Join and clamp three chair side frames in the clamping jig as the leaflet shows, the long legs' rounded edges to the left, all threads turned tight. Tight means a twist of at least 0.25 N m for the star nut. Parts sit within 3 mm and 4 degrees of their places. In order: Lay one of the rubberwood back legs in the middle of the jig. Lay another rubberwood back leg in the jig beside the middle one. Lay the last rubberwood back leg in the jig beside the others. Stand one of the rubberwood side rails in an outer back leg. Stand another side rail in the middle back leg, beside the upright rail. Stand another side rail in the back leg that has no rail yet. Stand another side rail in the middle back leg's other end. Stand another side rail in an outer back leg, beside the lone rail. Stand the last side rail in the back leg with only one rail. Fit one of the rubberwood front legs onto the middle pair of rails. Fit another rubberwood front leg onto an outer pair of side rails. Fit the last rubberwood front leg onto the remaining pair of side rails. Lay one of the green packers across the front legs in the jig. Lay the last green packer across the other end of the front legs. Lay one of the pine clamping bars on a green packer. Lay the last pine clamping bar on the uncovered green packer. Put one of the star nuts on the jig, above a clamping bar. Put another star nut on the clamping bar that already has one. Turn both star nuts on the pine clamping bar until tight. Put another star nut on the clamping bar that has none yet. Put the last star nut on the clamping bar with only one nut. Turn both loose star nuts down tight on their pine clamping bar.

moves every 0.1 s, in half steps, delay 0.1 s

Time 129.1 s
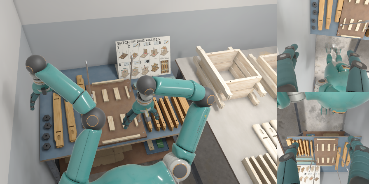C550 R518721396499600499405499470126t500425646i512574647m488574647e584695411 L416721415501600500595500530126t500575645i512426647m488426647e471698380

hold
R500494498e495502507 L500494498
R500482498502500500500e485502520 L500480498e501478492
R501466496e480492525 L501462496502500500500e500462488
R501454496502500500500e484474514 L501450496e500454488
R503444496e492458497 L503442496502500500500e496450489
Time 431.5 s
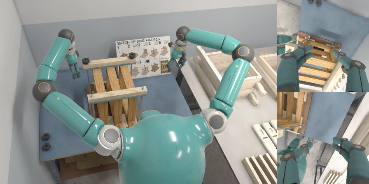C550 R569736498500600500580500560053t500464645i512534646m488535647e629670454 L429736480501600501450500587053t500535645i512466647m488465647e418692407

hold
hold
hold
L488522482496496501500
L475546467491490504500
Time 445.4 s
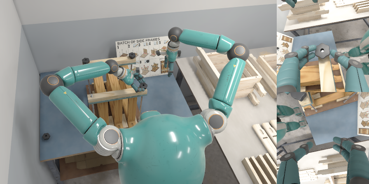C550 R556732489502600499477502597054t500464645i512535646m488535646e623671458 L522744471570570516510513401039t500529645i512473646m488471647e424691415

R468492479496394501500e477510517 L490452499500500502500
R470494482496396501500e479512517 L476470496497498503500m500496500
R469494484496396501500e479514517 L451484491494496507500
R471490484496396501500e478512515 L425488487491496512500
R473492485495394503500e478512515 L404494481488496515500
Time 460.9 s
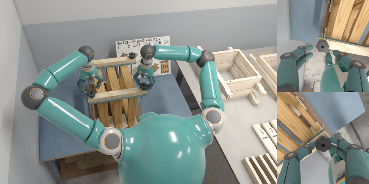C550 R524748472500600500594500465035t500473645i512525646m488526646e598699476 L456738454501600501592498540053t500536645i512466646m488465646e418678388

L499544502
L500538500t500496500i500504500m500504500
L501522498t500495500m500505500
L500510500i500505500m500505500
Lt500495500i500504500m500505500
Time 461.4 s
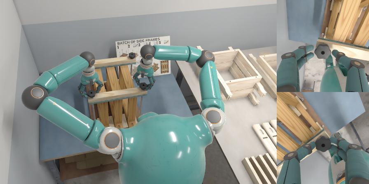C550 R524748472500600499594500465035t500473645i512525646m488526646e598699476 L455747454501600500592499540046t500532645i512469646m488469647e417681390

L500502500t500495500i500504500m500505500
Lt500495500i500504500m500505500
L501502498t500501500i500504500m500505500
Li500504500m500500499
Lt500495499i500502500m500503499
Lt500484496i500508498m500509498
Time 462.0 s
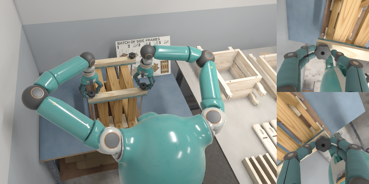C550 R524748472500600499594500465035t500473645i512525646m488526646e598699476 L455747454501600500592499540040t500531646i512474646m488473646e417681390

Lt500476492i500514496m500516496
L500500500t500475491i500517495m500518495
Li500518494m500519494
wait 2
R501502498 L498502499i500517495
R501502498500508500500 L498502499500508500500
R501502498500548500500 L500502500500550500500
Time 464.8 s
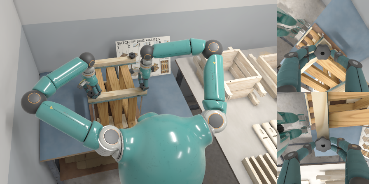C550 R524748472499600500489500599035t500473645i512525646m488526646e597674465 L455748454501600500423501564035t500527645i512475646m488475646e412691392

R500504500498620499500e486468476 L500502500500622500500
R501504498499620497500 L500502500500620500500
R501504498499612497500t500518494i500487496m500487497 L500502500500610500500t500482494i500514496m500514496e497506501
R501504498500568500500t500506498i500495499m500495499 L500502500502568501500t500494498i500505499m500505499
Rt500499500i500501500m500501500 L500502500502522501500t500501500i500499500m500499500
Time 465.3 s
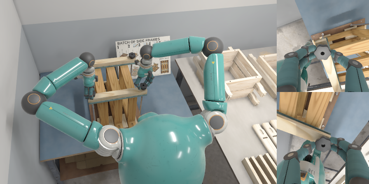C550 R524748473500600499581501559036t500473645i512525646m488526646e594666459 L455748454501600500516500599036t500527645i512475646m488475646e412693393

R502504497500498500500t500498500i500502500m500502500 L500502500500498500500t500502500i500498500m500498500
R501504498498488499500t500497500i500503500m500503500 L500502500500488500500t500503500i500497500m500497500
R500502500500470500500t500496500i500503500m500504500 L500500500500472500500t500504500i500496500m500496500
R500500500500450500500t500494500i500507500m500505500 L500500500500450500500t500506500i500494500m500493500
R501498498500422500500i500506500e507518516 L500500500500420500500t500504500
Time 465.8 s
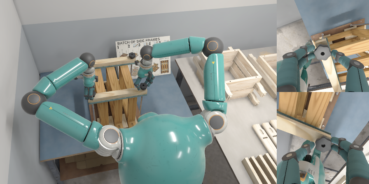C550 R524748472500600499569501572046t500468645i512530646m488531646e595667460 L455748454501600500499500600046t500533645i512470646m488470646e412693393

R500500500500398500500m500503500 L500500500500396500500i500496500e504488497
R499500502499386502500 L500500500500386500500
R501498503499384502500e513530521 L500498500501384498500
R502502501500386500500 L500502500501384498500
R500500500502386501500 L500500500500384500500
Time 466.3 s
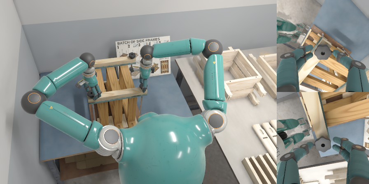C550 R524748472500600499485501599052t500465645i512534646m488534646e597673464 L455748454501600500420501560052t500535645i512466646m488466646e412691392

R500502500499386502500e506528517 L500502500498386499500e504488500
R500502500499384502500 L499500502498384499500
R500500500500384500500 L500500500500384500500
R499500502502384501500e501526514 L501502498500384500500
R499500502502384501500 L500500500500384500500e503488495
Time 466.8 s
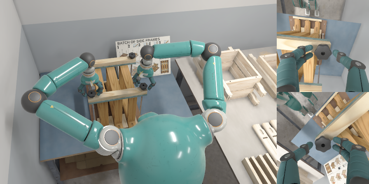C550 R524748472500600499406500535052t500465645i512535646m488534646e599681469 L455748454501600500409501459052t500535645i512466646m488466646e413689392

R500500500500386500500 L500500500500384500500
R500500500500384500500e500524512 L500500500500384500500
R500502500500384500500 L500502500500384500500
R500500500500384500500 L500500500500384500500e505488498
R500500500500384500500 L500500500500384500500
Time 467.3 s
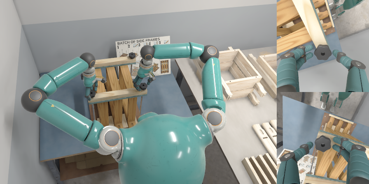C550 R524748472500600499432499426052t500465645i512535646m488534646e599689473 L455748454501600500504500400052t500535645i512466646m488466646e414686391

R500500500500386500500e501520507 L500498500501384498500
R500502500500384500500 L500500500501384498500
R500500500502384501500 L500500500500384500500e505488498
R500502500500386500500e499520506 L500502500500384500500
R500500500500386500500 L500500500500384500500
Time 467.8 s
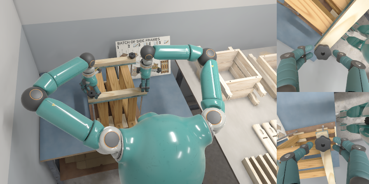C550 R524748472500600500521500402052t500465645i512535646m488534646e599694475 L455748454501600500584499446052t500535645i512466646m488466646e415684390

R500498500502384501500t500504501i500496501m500496501 L500498500500384500500t500496500i500504500m500504500
R500504500500382500500e498520508 L500504500498382499500t500495500
R499500502500386500500t500505500i500495500m500496500 L502500501500386500500i500505500m500505500
R499498502500418500500t500506500i500495500m500495500 L500500500500418500500t500496500i500504500m500504500e505490498
R500500500500454500500t500506500i500495500m500495500 L500498500500454500500t500496500i500504500m500504500
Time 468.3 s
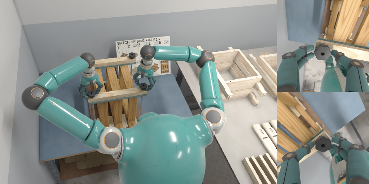C550 R524748472500600499597500474043t500470646i512530647m488529647e598700477 L455748454501600500586499551043t500530645i512470646m488470646e417681390

R501500498500478500500t500505500i500495500m500495500 L500500500500478500500t500496500i500504500m500504500
R501502498500490500500t500500499i500495500m500495500 L500502500500490500500t500501500i500504500m500504500
R500502500500496500500t500500499i500495500m500500499 L500500500500496500500i500501500m500504500
Rt500506498i500497499m500497499 Lt500496499i500502500m500502500
Rt500516496i500491498m500490498 L500500500t500486497i500509498m500508498
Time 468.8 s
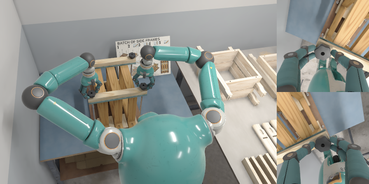C550 R524748472500600499599500485038t500471645i512525647m488526646e598701477 L455748454501600500580499560039t500530645i512473646m488474647e417680390

Rt500524492i500485495m500484495 Lt500478493i500515496m500515496
R500500500500508500500t500519494i500488496m500487496 L500500500500508500500t500476491i500518494m500518494
R500500500500548500500 L500500500500550500500t500476491i500519494m500519494
R500500500500594500500e505480496 L498500499500594500500
R500500500500616500500m500487497 L498500499500614500500e496508500
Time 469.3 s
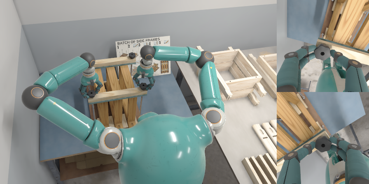C550 R524748472500600499588500452035t500473645i512525646m488526646e598699476 L455748454501600500596499529034t500527645i512475646m488475646e416682390

R501500498500620500500 L500500500500620500500
R500500500500620500500t500520494i500486496m500485496 L500500500500620500500
R500500500498620499500t500522492i500484495m500483495 L500500500500620500500
R498500499498620499500t500524491i500482494m500481494e501476494 L499500502500620500500e496506500
R498500499500620500500 L499500502500620500500
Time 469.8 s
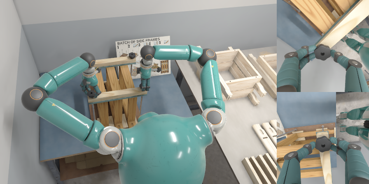C550 R524748472500600499507499400035t500474645i512525646m488526646e599695475 L455748454501600500576499435034t500527645i512475646m488475646e415684391

R498500499500620500500 L499500502501620498500
R498500499500620500500e499474490 L499500502501620498500e496508500
R498500499500620500500 L499500502500620500500
R498500499500620500500e498472487 L499500502500620500500
R498500499498620499500 L499500502500620500500
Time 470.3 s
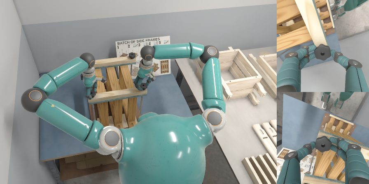C550 R524748472500600500414500449034t500474645i512525646m488525646e599688472 L455748454501600500476500403034t500527645i512475646m488475646e414686391

R497500501498620499500 L500500500500620500500
R497500501500620500500e496472486 L502500501500620500500e497506501
R497500501500620500500 L502500501500620500500
R498500499500620500500e495470484 L502500501500622500500
R499500502500620500500 L502500501500620500500
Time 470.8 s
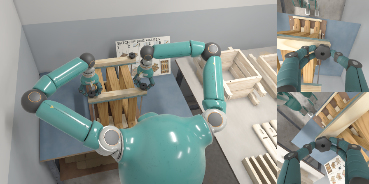C550 R524748472500600499423500564034t500473645i512525646m488525646e598679468 L455748454501600500401501490034t500527645i512475646m488475646e413689392

R500500500500620500500e495468481 L500500500500620500500
R500500500500620500500 L500500500500620500500e499504502
R500500500498620499500 L500500500500620500500
R500500500498620499500 L500500500500620500500
R500500500499622497500e486468476 L500500500500622500500
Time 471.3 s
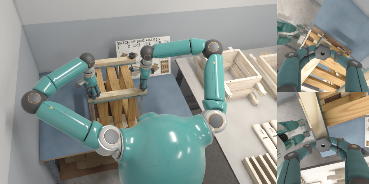C550 R524748472499600499512501599034t500474645i512525646m488525646e597673464 L455748454501600500437501578034t500527645i512475646m488475646e412691392

R501502498499620497500 L500500500500620500500
R501502498501620498500e486466472 L500500500500620500500e499504502
R501502498500612500500t500518494i500487496m500486496 L500500500502612501500t500482494i500514496m500514496
R501502498500568500500t500506498i500495499m500495499 L500500500502568501500t500494499i500505499m500505499
R501500498498520499500t500499500i500501500m500501500 L500500500500520500500t500501500i500499500m500499500
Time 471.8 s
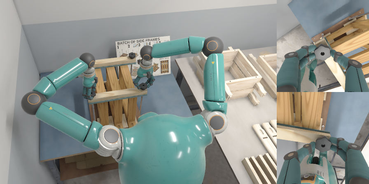C550 R524748473499600500592501539035t500473645i512525646m488525646e593665458 L455749454501600500536499593034t500527645i512475646m488475646e412693393

R501500498498496499500t500498500i500502500m500502500 L500500500500498500500t500502500i500498500m500498500
R499502497500488500500t500497500i500503500m500503500 L500500500500490500500t500503500i500497500m500497500
R499502497500472500500t500496500i500504500m500504500 L500500500500472500500t500504500i500496500m500496500
R500500500499450502500t500493500i500508500m500507500e509510509 L500500500500450500500t500507500i500492500m500492500
R502500501501418503500t500495500i500508500 L500500500500418500500t500505500i500494500m500494500
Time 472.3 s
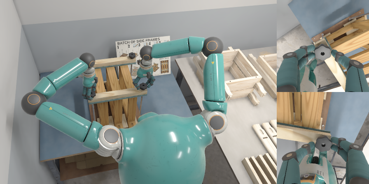C550 R524749472500600499583501555046t500468645i512530646m488530646e594666459 L455749454501600500519500598046t500532645i512469646m488470646e412693393

R502500501502392501500i500505500 L500500500500394500500e503486495
R500500500500382500500i500501500e511530525 L500500500500382500500
R499498502500380500500 L500498500500378500500
R499498502502378501500e509530521 L500500500500378500500
R500500500499380502500 L500500500500380500500
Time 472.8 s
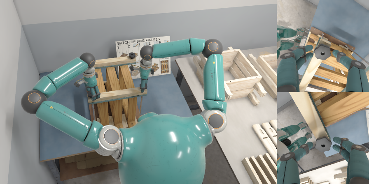C550 R524748472500600500504500600053t500465645i512535646m488534646e596672464 L455748454501600500431501573052t500535645i512466646m488466646e412691392

R501500498499380502500e508530518 L500500500501380498500
R502502501500380500500 L500502500501380498500
R499500502502378501500e503526515 L500500500500378500500e504488497
R500502500500380500500 L500500500498378499500
R500500500500378500500 L500498500500378500500
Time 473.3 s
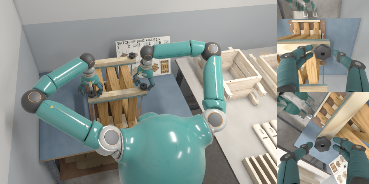C550 R524749472500600500412500547053t500465645i512535646m488534646e598680469 L455749454501600500405501470052t500535645i512466646m488466646e413689392

R500500500500378500500e502526513 L500500500500380500500e505490496
R500500500500380500500 L500500500500380500500
R500498500500378500500e501522510 L500500500500378500500
R500502500500378500500 L500502500500378500500
R499500502499380502500e501524510 L500500500501380498500e505488496
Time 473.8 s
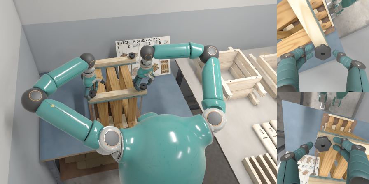C550 R524748472500600499427500432053t500465645i512535646m488534646e599689473 L455749454501600500497500400052t500535645i512466646m488466646e414686391

R500500500500378500500 L500498500501378498500
R500500500502380501500 L501498498500378500500
R500502500502380501500e501522507 L501502498500380500500
R500500500500380500500 L500500500500380500500
R500498500500378500500e497518505 L500500500500380500500e506486497
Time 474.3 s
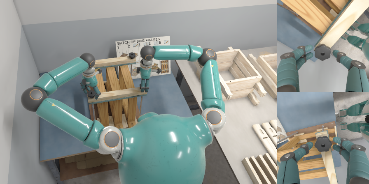C550 R524748472500600500519500402053t500465645i512535646m488534646e599694475 L455748454501600500583499444052t500535645i512466646m488466646e415684391

R500502500500380500500t500504500i500496500m500496500 L500502500500380500500t500496500i500504500m500504500
R500500500500380500500t500505500i500495500m500495500 L500500500500380500500t500495500i500505500m500505500
R500500500500384500500e497516505 L500500500500384500500e505488498
R499500502500416500500t500505500i500495500m500495500 L500498500500416500500t500495500i500505500m500505500
R500500500500454500500t500505500i500495500m500495500 L500500500500454500500t500495500i500505500m500505500
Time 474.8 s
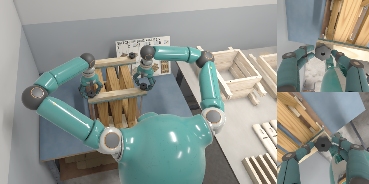C550 R524749472500600499595500469044t500469645i512530646m488530646e598700477 L455748454501600500589499546044t500531645i512470646m488470646e416681390

R500500500500478500500i500495500 L500500500500478500500m500505500
R500500500500490500500t500499500i500495500m500496500 L500500500500488500500t500501500i500505500m500505500
R500500500500496500500i500495500m500501500 Lt500499500i500501500m500501500
Rt500504499i500498499m500498499 Lt500490497i500506498m500506498
R500500500t500514497i500491498m500491498 Lt500480494i500512497m500512497
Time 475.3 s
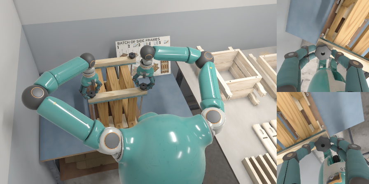C550 R524748472500600499599500485038t500471645i512525646m488527646e598701477 L455748454501600500580499560036t500528645i512474646m488475646e417681390

Rt500519494i500488496m500487496 Lt500475491i500517495m500517495
R500500500500508500500t500517495m500487497 L500500500500508500500i500517495m500517495
R500500500500548500500t500517495i500487497 L500500500500550500500t500476491i500518494m500518494
R500500500500594500500m500487497e505482496 L498500499500594500500
R500500500500616500500 L498500499500614500500e497506501
R501500498500620500500i500487496 L499500502500620500500
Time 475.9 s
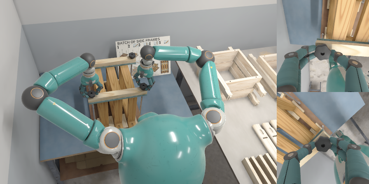C550 R524749472500600499582500443035t500473645i512525646m488526646e598699476 L455749454501600500598499518034t500527645i512475646m488475646e416682390

R500500500500620500500t500519494i500485495m500485496 L499500502500620500500
R498500499500620500500t500518494i500486495m500486496e501478494 L499500502500620500500
R498500499500620500500t500520493i500485495m500485496 L499500502501620498500
R498500499500620500500t500518494i500487496m500487496e500476491 L499500502501620498500e497506498
R498500499498620499500t500520493i500485496m500485496 L499498502500620500500
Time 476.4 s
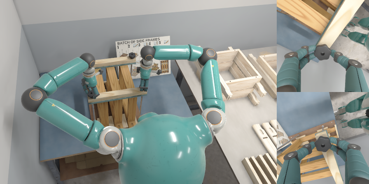C550 R524749472500600500485500401035t500473645i512524646m488525646e599694475 L455749454501600500560499420034t500527645i512475646m488475646e415685391

R497500501500620500500t500523492i500483495m500483495e499474490 L499500502500620500500
R497500501500620500500t500524491i500482494 L501500503500620500500
R497500501500620500500e500474488 L502500501500620500500e497506501
R499500502498620499500 L502500501500620500500
R499500502500620500500e498472487 L502500501500620500500
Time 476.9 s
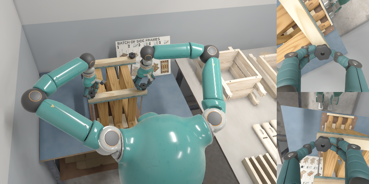C550 R524749472500600499402500480035t500473645i512524646m488525646e599686471 L455749454501600500446500416034t500527645i512475646m488475646e414687391

R499500502500620500500 L502500501500620500500
R499500502500620500500e496472486 L502498501500620500500e497506501
R499500502500622500500 L502498501500622500500
R500500500500620500500e494470483 L500500500500622500500
R500502500498620499500 L500500500500620500500
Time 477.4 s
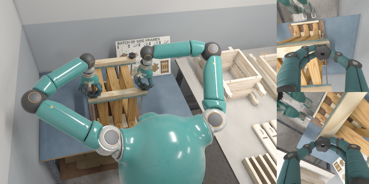C550 R524749472499600500431500572035t500473645i512524646m488525646e598680469 L455749454501600500400501501034t500527645i512475646m488475646e413689392

R500502500498620499500e492470482 L500500500500620500500e499506502
R500502500499620497500t500521492i500484495m500484495 L500500500500620500500
R501502498499620497500t500524491i500483494m500482494 L500498500500618500500
R501502498498620499500e490468476 L500498500500620500500e499506502
R501502498500620500500 L500500500502622501500
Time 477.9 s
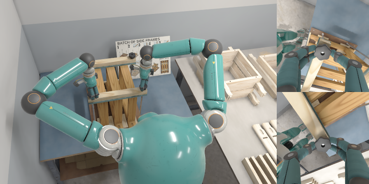C550 R524749473500600499534501594034t500473645i512524646m488525646e596672464 L455749454502600500456501590034t500527645i512475646m488475646e412692392

R501502498501618498500m500482495 L500500500502620501500
R501502498498610499500t500518494i500487496m500487496e486472476 L500498500499610502500t500482494i500514496m500513496
R499502497498568499500t500506498i500495499m500495499 L498498499500566500500t500494498i500505499m500505499
R500502496500522500500t500499500i500501500m500501500 Lt500501500i500499500m500499500
R500502496500498500500t500498500i500502500m500502500 L498500499500498500500t500502500i500498500m500498500
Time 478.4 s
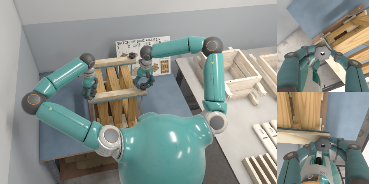C550 R524749473500600500593500536037t500472645i512525646m488526646e593664457 L455749454501600500539499592036t500528645i512474646m488475646e411694393

R499502497500488500500t500497500i500503500m500503500 L500500500500488500500t500502500i500497500m500497500
R501500498500470500500t500496500i500503500m500504500 L500500500500472500500t500503500i500496500m500496500
R500498500499448502500t500493500i500508500m500507500 L500500500500450500500t500507500i500493500m500492500e502490497
R500500500499418502500t500495500 L500500500500418500500t500506500m500494500
R502500501500394500500i500505500e512528523 L500498500500394500500t500504500
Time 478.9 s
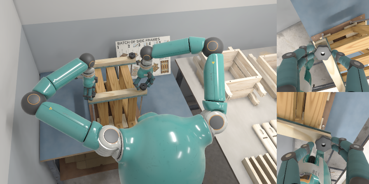C550 R524749472499600499572501569050t500465645i512533646m488533646e595668460 L455749454501600500501500600050t500535645i512467646m488467646e412693393

R500500500500382500500 L500500500500382500500
R499500502499380502500e511530522 L500500500500380500500
R499500502499378502500 L500502500500378500500
R502498501502380501500 L500500500500380500500e505486498
R500500500502380501500e506528517 L500500500500380500500
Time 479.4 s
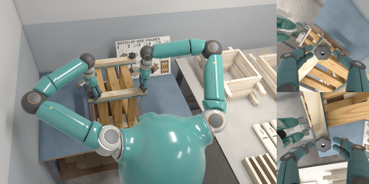C550 R524749472500600499471500596053t500465645i512534646m488534646e598676466 L455749454501600500411501546052t500536645i512466646m488466646e413690392

R500500500500378500500 L500498500500378500500
R500500500500378500500e503528515 L500500500500378500500
R500502500500380500500 L500500500501380498500
R500500500499380502500e502526513 L500500500501380498500
R500500500499378502500 L500500500500380500500
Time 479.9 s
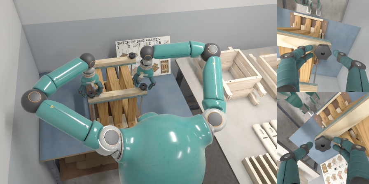C550 R524749472500600499403500526053t500465645i512535646m488534646e599682470 L455749454501600500414501449052t500536645i512466646m488466646e413689392

R499500502502380501500 L502500501500380500500e506488501
R500502500500380500500e499524511 L500502500498378499500
R500500500500380500500 L500500500500380500500
R500498500500378500500 L500498500500378500500
R500500500502378501500e500522509 L501500498501378498500e505490496
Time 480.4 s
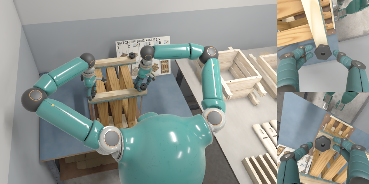C550 R524749472500600499435499424053t500465645i512535646m488534646e599689473 L455749454501600500508500400052t500536645i512466646m488466646e414686391

R500500500502380501500 L500500500500380500500
R500500500500378500500 L500500500500380500500
R500500500500378500500e498520508 L500500500500380500500
R499500502500380500500 L500500500500380500500e504486493
R500500500502378501500t500504500i500496500m500496500 L500500500500378500500t500496500i500504500m500504500
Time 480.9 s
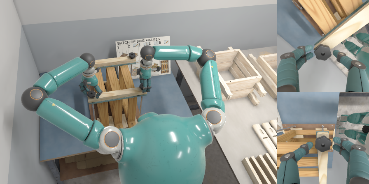C550 R524749472500600499540500408053t500465645i512535646m488534646e599696475 L455749454501600500593499464052t500536645i512466646m488466646e415684391

R500500500502380501500i500495500 L500498500500380500500t500495500m500505500
R500502500500386500500t500505500m500496500e497518505 L500502500500386500500i500505500e505488498
R500500500500418500500t500504500i500495500m500496500 L500500500500418500500t500495500i500505500m500505500
R500500500500454500500t500504500i500496500m500496500 L500500500500452500500t500496500m500505500
R500500500500478500500t500504500i500495500m500496500 L500500500500476500500t500495500i500504500
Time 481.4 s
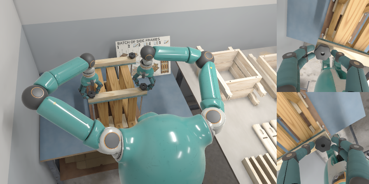C550 R524749472500600499598500480041t500470645i512528646m488529646e598701477 L455749454501600500583499556040t500530645i512472646m488473646e417681390

R500500500500488500500t500499500i500496500m500496500 L500500500500490500500t500501500i500504500m500504500
Ri500496500m500496500 Lt500501500i500504500m500499500
Rt500501500i500501500m500501500 Lt500496499i500502499m500503499
Rt500510498i500494499m500495499 L500500500500500500500t500485497i500509498m500510498
Rt500519495i500488497m500488497 Lt500481495i500512497m500513497
